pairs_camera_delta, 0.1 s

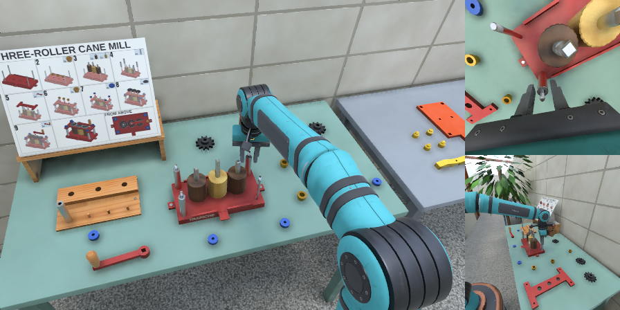R 52 10 1063, -4 69 72, -100 -2 -3, 31. Camera 869, 4 -69 -72

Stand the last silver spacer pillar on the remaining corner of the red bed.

position x=-3 y=-26 z=-29 rotation rx=+0.1 ry=+0.0 rz=+0.0
